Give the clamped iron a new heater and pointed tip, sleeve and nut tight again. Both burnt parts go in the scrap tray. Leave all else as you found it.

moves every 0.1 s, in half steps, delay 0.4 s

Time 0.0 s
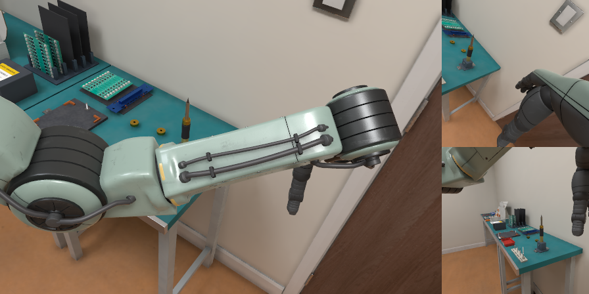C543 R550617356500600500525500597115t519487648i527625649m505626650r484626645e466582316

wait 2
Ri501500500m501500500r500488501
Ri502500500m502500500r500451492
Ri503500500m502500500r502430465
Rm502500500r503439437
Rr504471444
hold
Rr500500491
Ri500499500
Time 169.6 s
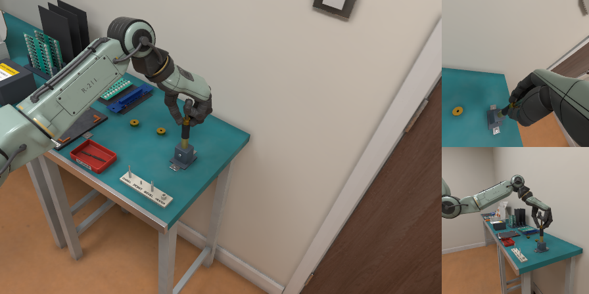C543 R496639418500600502597500525010t519541648i530570649m508571649r486552567e417606340

R498500501496566501500t502513496i499494498m499493497
R498498501498548501500t501503499i500499499m500498499
R498498501499530503500t501499500i500501500m500501500
R498498501499514503500t501499500
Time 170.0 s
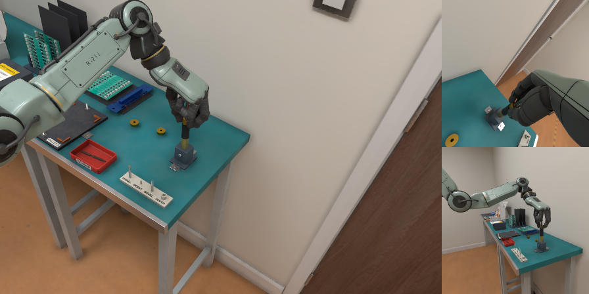C543 R496639418500600501595500467010t519541648i530570649m508571649r486552567e420600352

Rt501499500i500501500
Rt500499500m500500499
Rt500496500i500503500m500503499
R500500500500498500500i499504500m500503499
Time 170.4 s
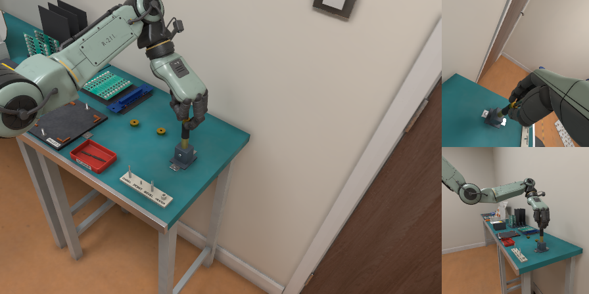C543 R496639418501600501576500435012t518540648i531571649m508572650r486552567e425592362

R500500500500488500500t500498500m500503500
R499500498500474500500t501499500i500502500r500499502
R499502496500452500500r500499506
R499500498500434500500t501499500i501501500r500499507
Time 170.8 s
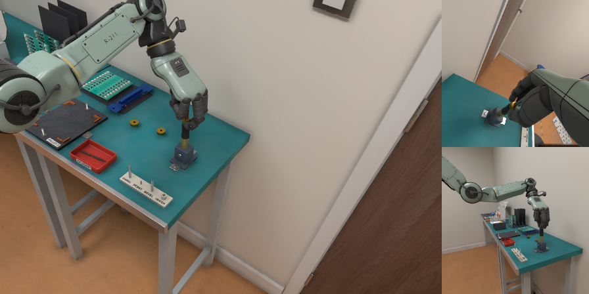C543 R496639418500600500575500433018t518538648i531574650m508575649r486552567e425592362

R499500498500426500500t500499501r500499506
R499500498500424500500t500499501r500499506
R499502498500424500500r500498505
R500500500502426499500r500499504
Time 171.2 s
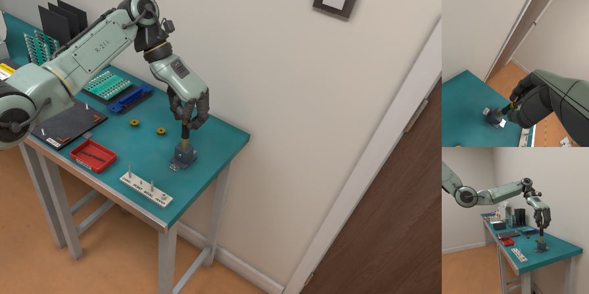C543 R496639418500600500590500457021t519536648i530576650m508577649r487550571e422596357

R502500499502430499500
R501500497502432499500
R499500498503432501500
R500500500503434501500
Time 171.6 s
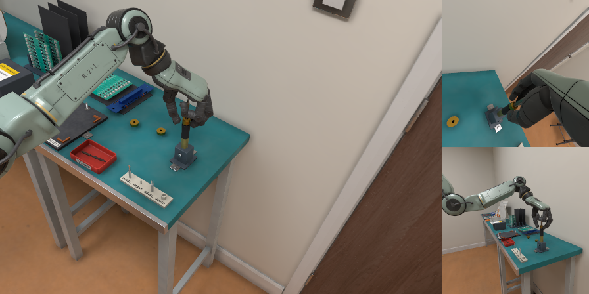C543 R496639418500600499599500513023t519535649i531577650m508577649r487549578e418604344

R502502499501436502500
R500502500501436502500
R500500500501434502500
R502500499501432502500
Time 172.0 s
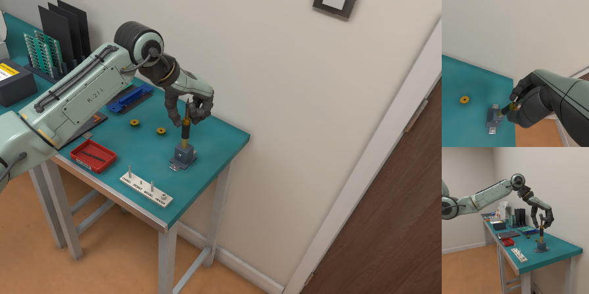C543 R496639417500600500579500562023t519535649i531577650m508577649r487549579e418607336

R502500499501430502500
R502500499501428502500
R502500499501424502500
R501498502501422502500
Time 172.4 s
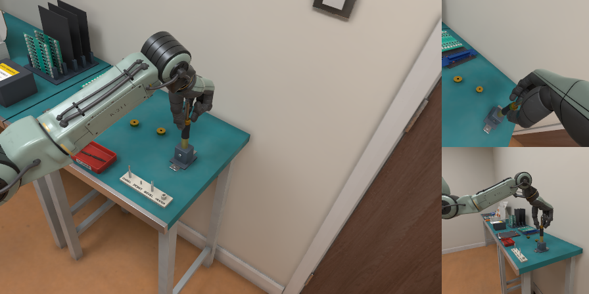C543 R496639417501600499539500592023t519535649i531577650m508577649r487549579e424606335

R501498502499422503500
R502498499499424503500t500503500i500499500m500499500
R500498500499428503500t500505500i500496500m500496500
R500498500500432500500t500505500
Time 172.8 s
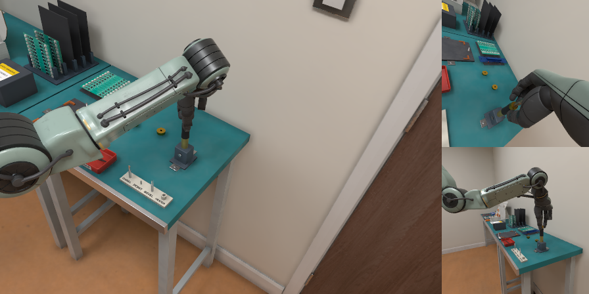C543 R496639417501600500483500599023t519535649i531577650m508577649r487549579e435599338

R500498500500438500500t500505500i500496500m500496500
R501498502498448501500t500500499i500496500m500496500
R499498503500466500500t500499499i500496500m500496500
R498498501500482500500i500496500m500495500
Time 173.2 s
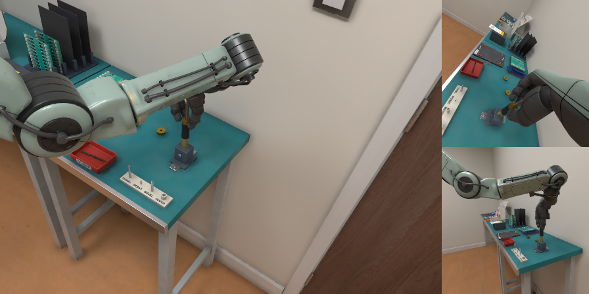C543 R496639417500600500432500574018t519538649i531575650m508575650r487549579e449586348

R499500498500498500500i500501500m500495500
R500500500500514500500t501506499i499499499m500499499
R502500499500530500500t501514496i498495498m500496497r500500497
R501500497500544500500t502522493i498490496m499493495
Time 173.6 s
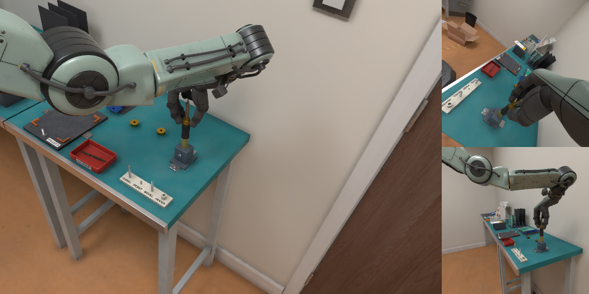C543 R496639418500600500412500547014t519538648i531571650m508570650r487549579e457573356

R499500498500556500500t502518494i499491497m499492496r500500496
R497500499500562500500t503518494i498490497m499491496r500500497
R497500499500568500500t505518495m500492497r500500497
R497500499500572500500i498491497r500500497
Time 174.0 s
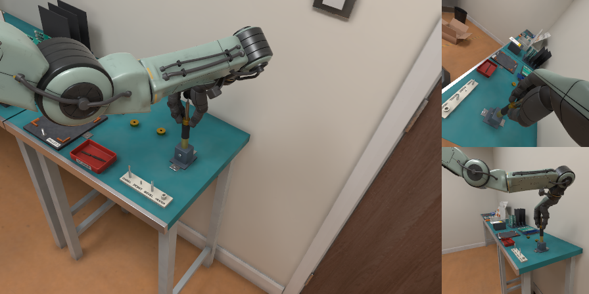C543 R497639418500600500420500560011t519540648i530571650m508570649r487549578e456576354

R497500499499574498500r500501497
R498500501499574498500
R498500501502574499500t507518494r500501497
R498500501502572499500
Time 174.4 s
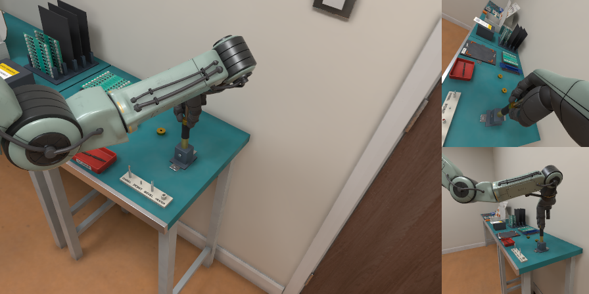C543 R497639417499600500458500591009t517541648i530570650m508569649r487549574e446590345

R498500501499568498500t509518494m499491496r500501497
R498502501499568498500
R498502501499566498500
R498500501498562501500t508518494r500501499
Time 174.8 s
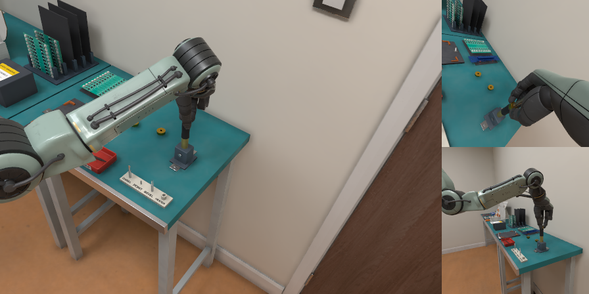C543 R496639417499600500513500599009t515541648i531569649m508570649r487550571e432601337

R499500503498562501500
R499502503499564498500
R500502500499564498500t505518494m500488495
R501502497497564499500
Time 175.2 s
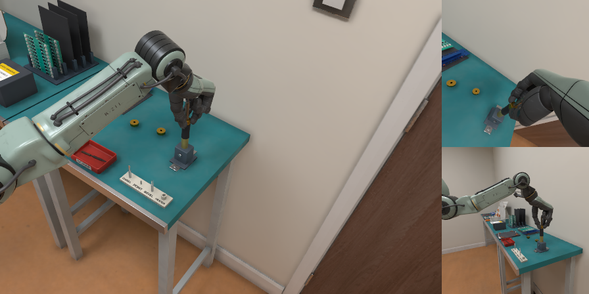C543 R496639417499600501560500580009t516542648i531569649m508570650r487551568e422606334

R499500498498562501500t500516494i498494498m499487494
R499502498498556501500t500512496i499496499m499490496
R501502497498542501500t499502500i500499500m500497499
R500500494498528501500t499498500i501502500m501500499
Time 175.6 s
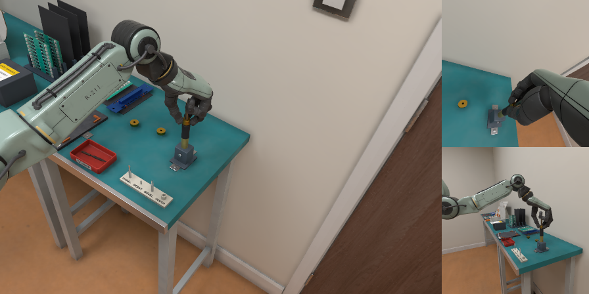C543 R496639418500600501590500543008t523542648i531567649m508572650r486552568e417607337

R500500494498514501500i500503500m500500499
Rt500499500i500502500
R499502498t500499500i500501500m499500500
Rt500497500i500503500m500503500
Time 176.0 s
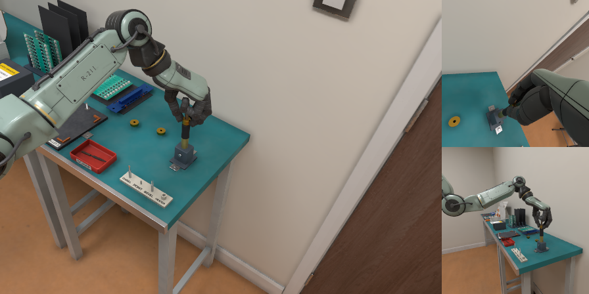C543 R496639418500600501600500508009t523542648i531566649m508573651r486552568e417605343

Rt498495500i500507500m500505500r500498504
Rt497495501i499508501r500499506
Rt497498501i499505501m500501500r500499506
R500492500500496500500t498496500i500505501m500503500r500499507
R500486500500492500500t499494500i500506500m500506500
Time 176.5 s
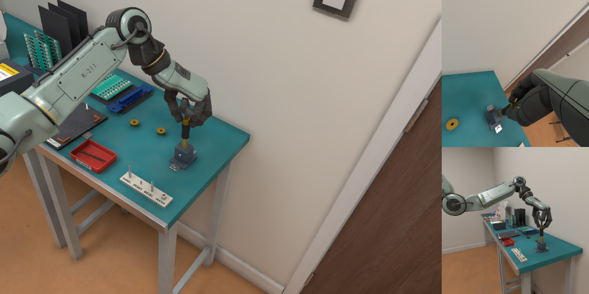C543 R496639418500600500600500504014t523539648i531570649m508574650r486552568e418604345

R500482500500492500500t499490500i500509500m500510500r500499505
R499480498500490500500t500489500i500511500m500511500
R500472500500484500500t500488500i500511500m500511500
R500464500500476500500t500488500i500511500m500511500
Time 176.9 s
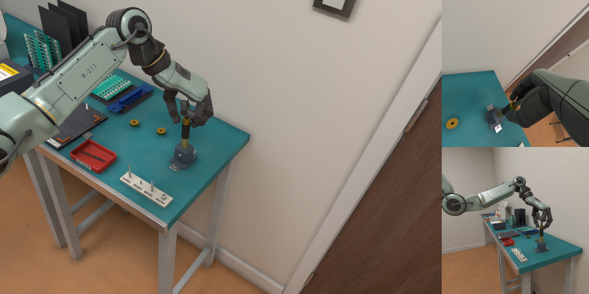C543 R496638418500600500600500505024t520534649i530578650m508578650r487550575e418604344

R500454500500470500500t500488500i500511500m500511500
R500448500500466500500t500488500i500511500m500511500
R503444501501466502500i500509500m500508500
R502444499501466502500m500505500
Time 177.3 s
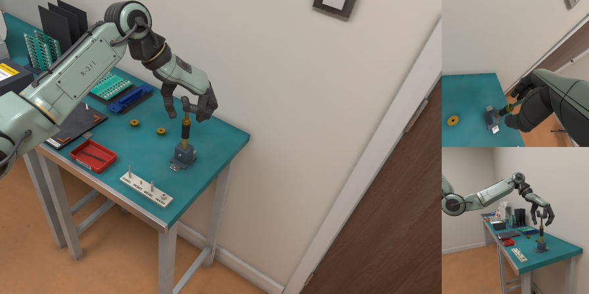C543 R496634417500600500599500514049t520522649i531590650m508590650r487549579e418604344

R502446499500466500500
R499448496500466500500
R491452486500466500500
R482458472501466502500
